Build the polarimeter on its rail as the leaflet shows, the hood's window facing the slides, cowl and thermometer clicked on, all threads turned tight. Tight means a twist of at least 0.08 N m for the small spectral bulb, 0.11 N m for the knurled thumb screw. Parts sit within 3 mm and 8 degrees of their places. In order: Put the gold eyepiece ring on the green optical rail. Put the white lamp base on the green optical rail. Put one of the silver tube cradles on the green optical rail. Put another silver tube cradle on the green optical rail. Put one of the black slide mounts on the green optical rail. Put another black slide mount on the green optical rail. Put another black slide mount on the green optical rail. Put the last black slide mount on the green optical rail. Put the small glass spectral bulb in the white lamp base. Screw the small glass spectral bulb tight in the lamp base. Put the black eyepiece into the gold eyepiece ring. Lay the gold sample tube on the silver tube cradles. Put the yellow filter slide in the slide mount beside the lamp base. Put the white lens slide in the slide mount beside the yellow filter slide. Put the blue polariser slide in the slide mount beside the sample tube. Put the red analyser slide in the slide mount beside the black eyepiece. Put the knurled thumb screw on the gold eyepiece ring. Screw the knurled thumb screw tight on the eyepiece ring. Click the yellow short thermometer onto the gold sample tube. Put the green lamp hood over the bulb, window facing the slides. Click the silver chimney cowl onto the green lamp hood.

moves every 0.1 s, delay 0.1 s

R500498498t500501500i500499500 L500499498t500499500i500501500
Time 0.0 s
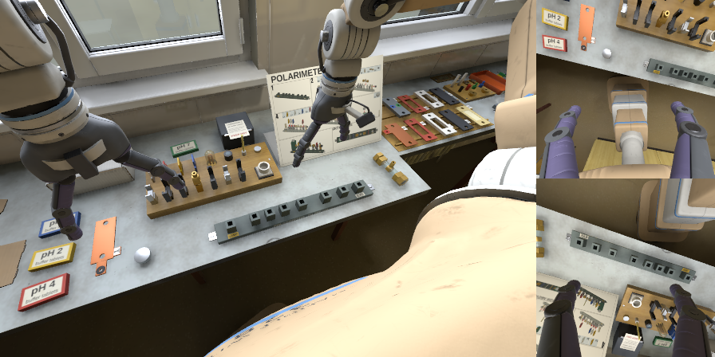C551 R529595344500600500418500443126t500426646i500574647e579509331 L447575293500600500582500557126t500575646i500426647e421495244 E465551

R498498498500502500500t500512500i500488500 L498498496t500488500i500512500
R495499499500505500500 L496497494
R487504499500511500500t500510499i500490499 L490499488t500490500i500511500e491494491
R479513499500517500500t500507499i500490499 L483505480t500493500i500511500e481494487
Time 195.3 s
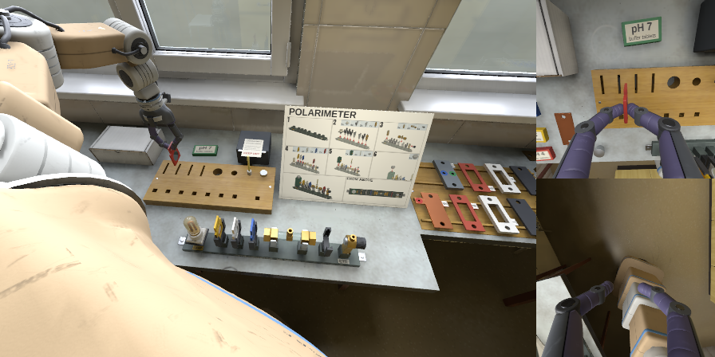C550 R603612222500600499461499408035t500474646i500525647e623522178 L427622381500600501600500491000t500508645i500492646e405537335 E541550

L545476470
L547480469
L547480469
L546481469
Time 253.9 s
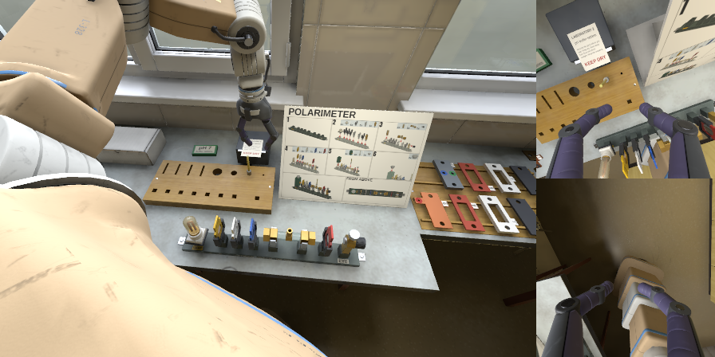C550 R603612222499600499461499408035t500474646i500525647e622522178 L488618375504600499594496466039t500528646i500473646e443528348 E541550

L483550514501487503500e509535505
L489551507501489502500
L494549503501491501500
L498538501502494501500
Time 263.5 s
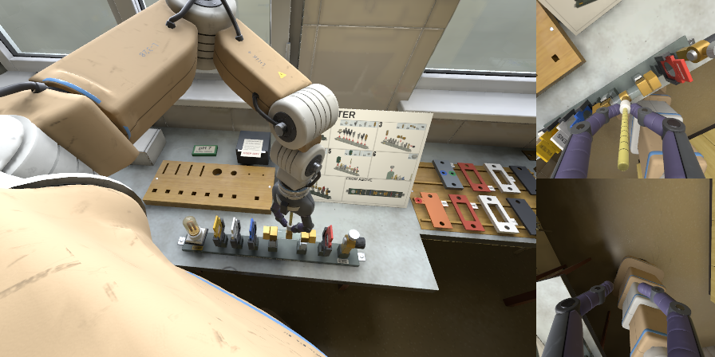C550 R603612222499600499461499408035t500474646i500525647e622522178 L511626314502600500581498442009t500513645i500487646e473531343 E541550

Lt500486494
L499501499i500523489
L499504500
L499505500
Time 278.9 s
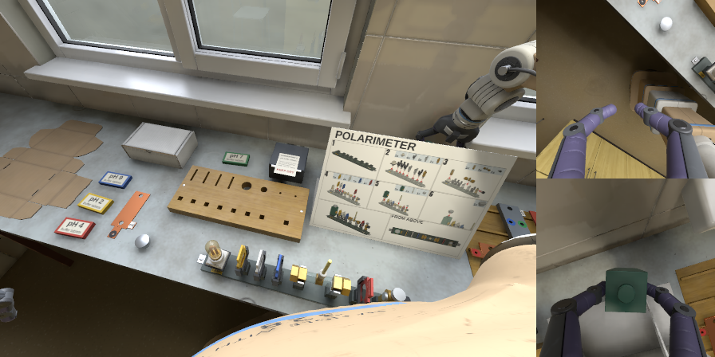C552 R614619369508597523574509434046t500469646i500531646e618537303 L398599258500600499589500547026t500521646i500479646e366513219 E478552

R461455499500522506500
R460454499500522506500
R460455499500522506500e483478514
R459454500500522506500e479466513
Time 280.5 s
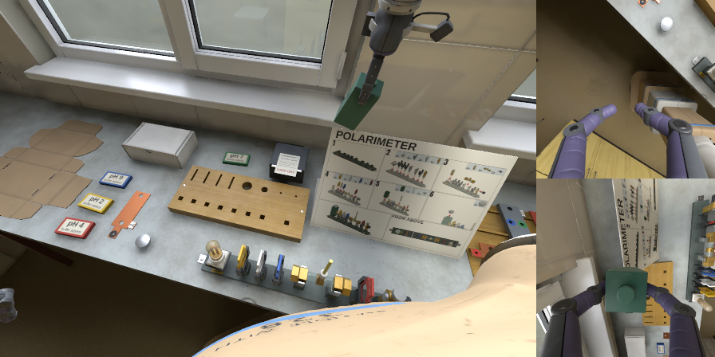C552 R542567352504600508448509415046t500469646i500531646e580492308 L398599258500600499589500546026t500521646i500479646e366513219 E478552

R453504466494523503500e473496503
R453506466494523503500e473502506
R453508466494523502500e472505508
R454511467494523502500e470504506
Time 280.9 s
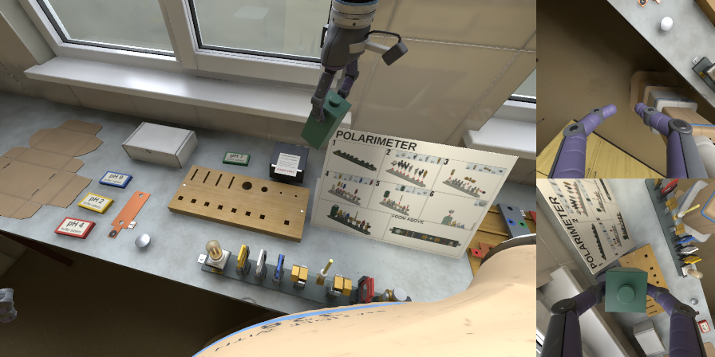C552 R524570340503600500425502433046t500469646i500531646e568491310 L398599258500600499589500546026t500521646i500479646e366513219 E478552

R454514468495523502500e471507507
R455517469495523502500e472513510
R456520470494522502500e472518512
R457523471494523502500e471522512
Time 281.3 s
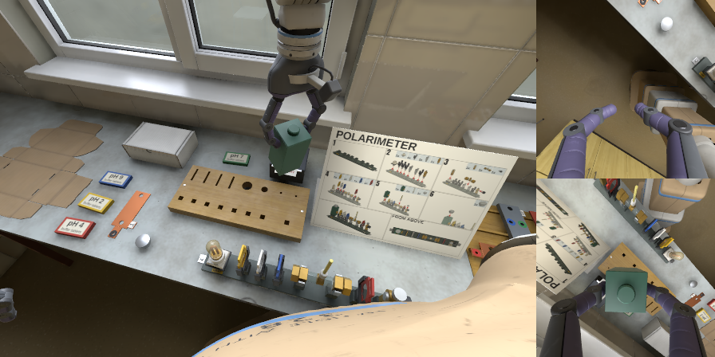C552 R503579325500600491406497465046t500469646i500531646e556495313 L398599258500600500589500546026t500521646i500479646e366513219 E478552

R458524471494523502500e470524511
R457525471494523501500e467525509
R458524471494522500500e466526506
R458525471493523500500e465528503
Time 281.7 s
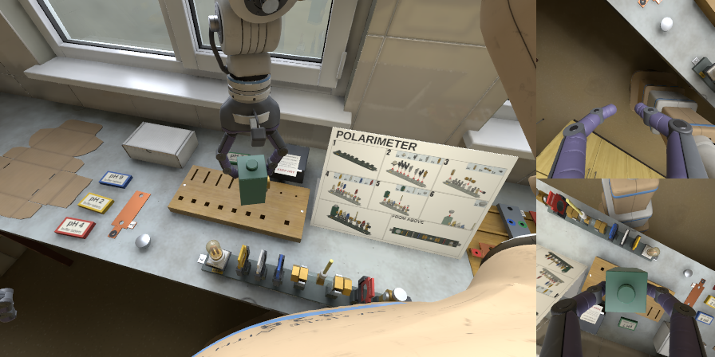C552 R487588315497599485400496493046t500469646i500531646e542505316 L398599258500600500589500546026t500521646i500479646e366513219 E478552

R458525472493523500500
R460523473494521499500
R466520477495518499500
R474517481496515500500
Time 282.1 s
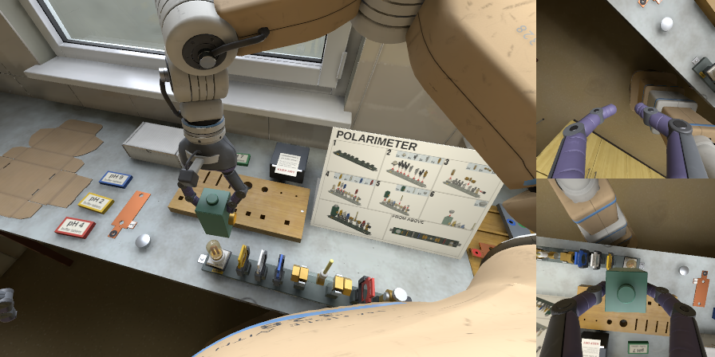C552 R470599304494597477403500523046t500469646i500531646e528516315 L398599258500600500589500547026t500521646i500479646e367513219 E478552

R486514489497509500500
R495511496
R501505499
R502501500
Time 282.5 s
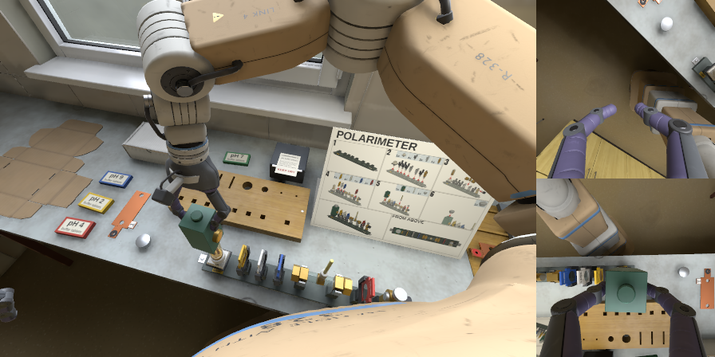C552 R465604301493596475405501531046t500469646i500531646e524521314 L398599258500600500589500546026t500521646i500479646e367513219 E478552

hold
hold
hold
R502498499
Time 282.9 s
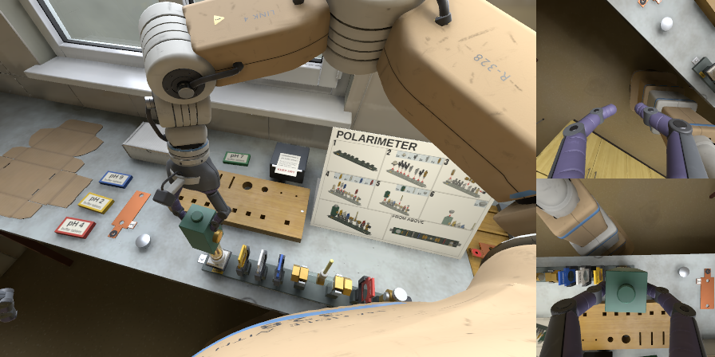C552 R465604301492597475405501531046t500469646i500531646e524521315 L398599258500600500589500546026t500521646i500479646e367513219 E478552

hold
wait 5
R503499499
R504499499
hold
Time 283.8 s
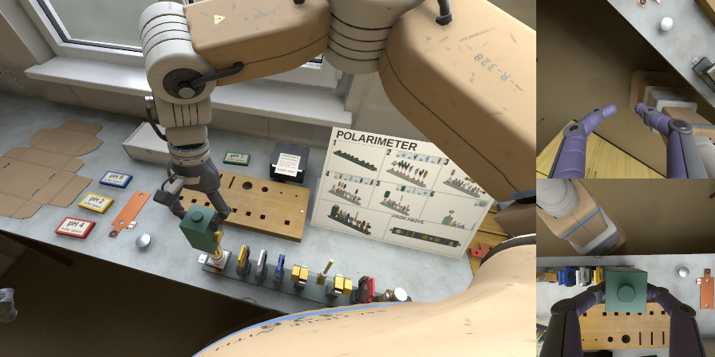C552 R466604301492597475405501531046t500469646i500531646e525521315 L398599258500600500589500546026t500521646i500479646e367513219 E478552

hold
hold
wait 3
R504501496501500500500
R506504494502500501500
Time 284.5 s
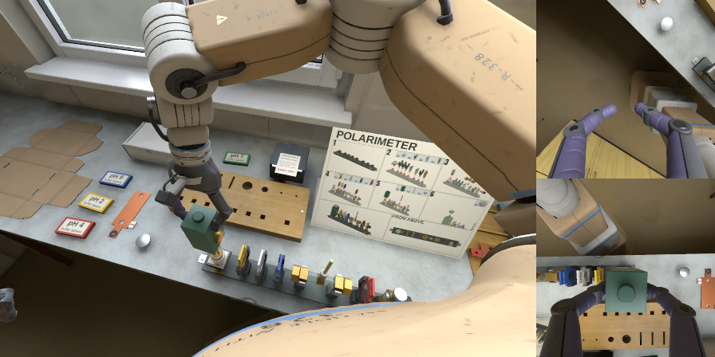C552 R467605300492597476405500531046t500469646i500531646e525521315 L398599258500600500589500546026t500521646i500479646e367513219 E478552

R506507495
R504511497
R502517499
R501522499
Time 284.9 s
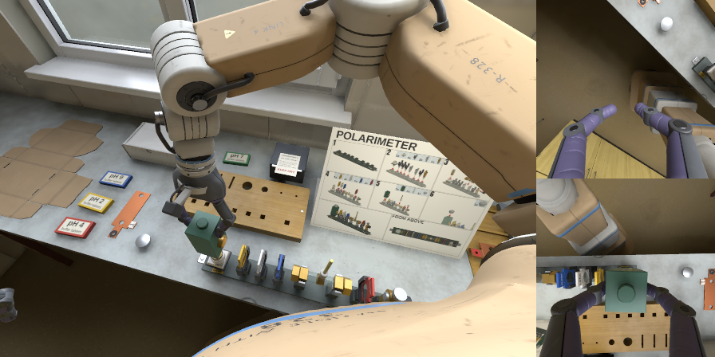C552 R467610299492597477405499531046t500469646i500531646e526524317 L398599258500600500589500546026t500521646i500479646e367513219 E478552

R501526500
R502527500e495516500
R502525499500500500500e494514498
R502522499
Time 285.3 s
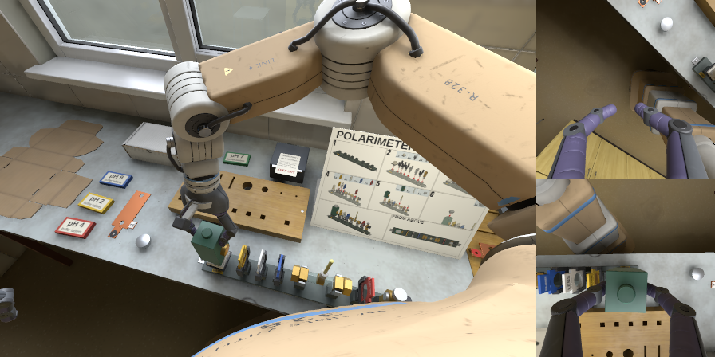C552 R467621300492597476405500531046t500469646i500531646e524531317 L398599258500600500589500547026t500521646i500479646e367513219 E478552

R502518499
R502511499
R502507499
R501505500
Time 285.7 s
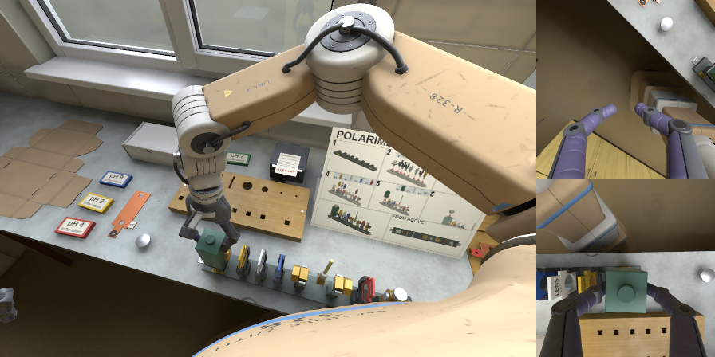C552 R467628299492597476405500531046t500469646i500531646e523536316 L398599258500600500589500546026t500521646i500479646e367513219 E478552

R501504500
R502503499
R502501499
hold
hold
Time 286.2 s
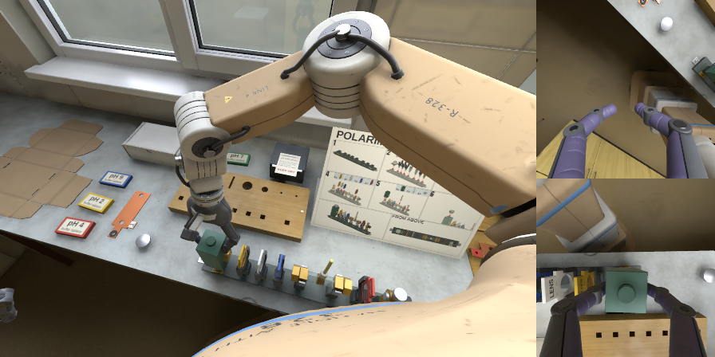C552 R467629300492597476405500531046t500469646i500531646e523537316 L398599258500600500589500546026t500521646i500479646e367513219 E478552

Rt500512497i500482496 L502499503500499500500t500513500i500487500
R502499499t500499500i500499500 L503500507t500518500i500482500
Rt500498500i500502500 L505508515500498500500
Rt500496500i500504500 L506517523500496500500
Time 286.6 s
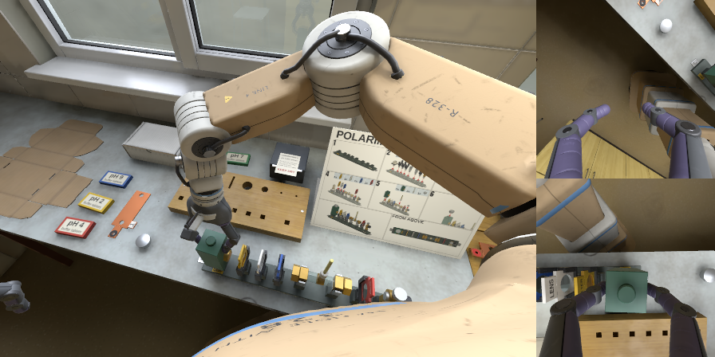C552 R467629300492597477405500531051t500467646i500534647e523537317 L399602263501600499587500549058t500538646i500463646e368513223 E478552

R501495499t500492500i500507500 L507526531500495501500
R502487499i500508500 L509531537501494501500
R503476499501499500500i500504500 L509533540501494500500
R506467500502498500500 L509533541502494500500
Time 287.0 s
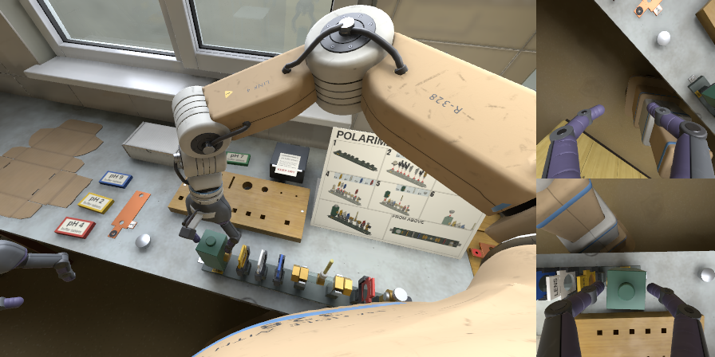C552 R468623299492597477405499530064t500460646i500541647e524533316 L402615279501600498583500556061t500539646i500461646e373519240 E478552

R516461502503497500500 L509533541502494501500
R528460505504496499500e523468507 L510533541502494501500
R542469509504496499500e533470510 L510535542501494500500
R551482510503496499500e540482513 L510534542501494500500
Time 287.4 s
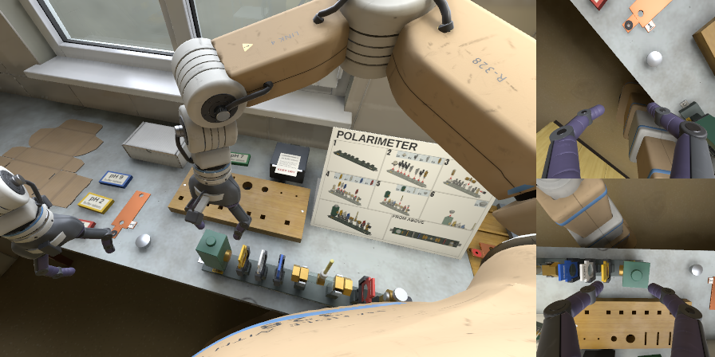C552 R478610302493598482403498526064t500460646i500540647e534521320 L405629294500600499578501562061t500539646i500461646e382530255 E478552

R555492511503496499500e545491514 L509533541502494501500
R555497512503496499500e545494511 L508532539502494501500
R556499511503497498500 L507529532502495500500
R555499511502497498500 L506525524502496500500
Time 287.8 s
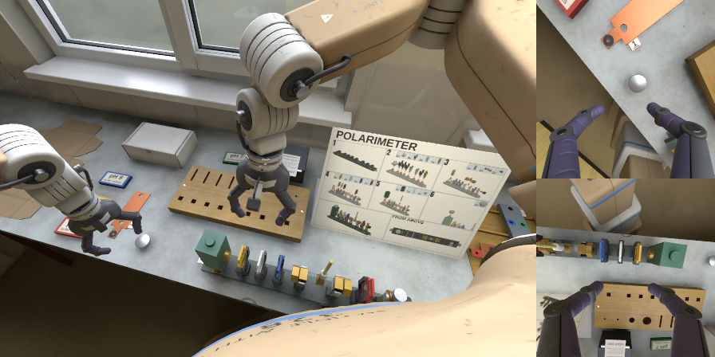C552 R500608307495599487402498521065t500460646i500540647e553518324 L408643310500600499573500568061t500539646i500461646e396542266 E478552

R556499511503496498500 L503519513501497501500
R556499511504495498500 L501512505501498501500
R555498511504495498500e546496494 L500506500
R554499511504496498500 L500501499
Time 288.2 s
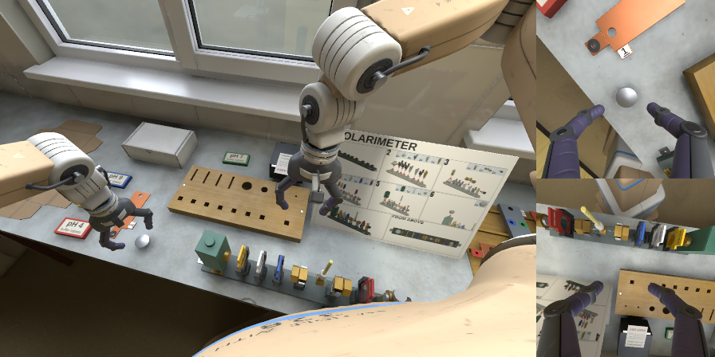C552 R526608313497600492401498514065t500460646i500540647e574517324 L409649314500600500571501571061t500539646i500461646e401548269 E478552

R554499511504496498500
R553499511504496498500
R545501510503496498500
R535504507503497498500
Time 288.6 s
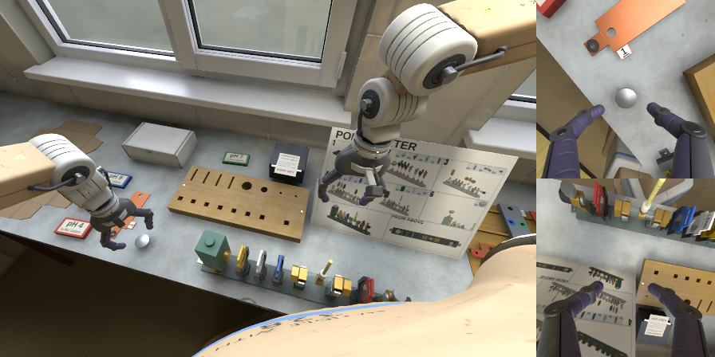C552 R547609318499600497400499508065t500460646i500540647e595519317 L409649314499600500571500571061t500539646i500461646e401548269 E478552

R521507503503498498500
R508507501
R501505499501499498500
hold
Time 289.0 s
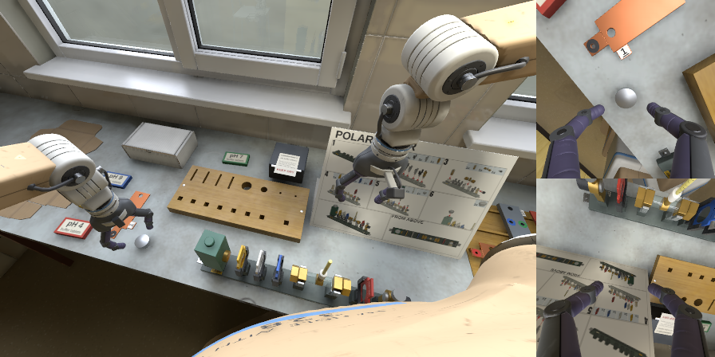C552 R551612319501600499400501506065t500460646i500540647e599522316 L409649314499600500571500571061t500539646i500461646e401548269 E478552

hold
R500498499
hold
hold
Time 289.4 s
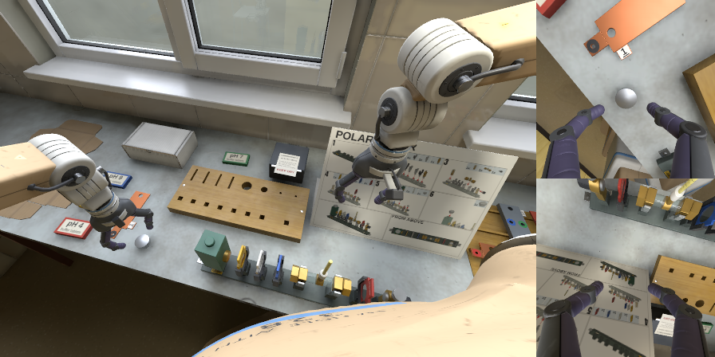C552 R551612319501600499400501506065t500460646i500540647e599522316 L409649314499600500571500571061t500539646i500461646e401548269 E478552

hold
R498498498 L499499498
R497498498 L498499497
hold
hold
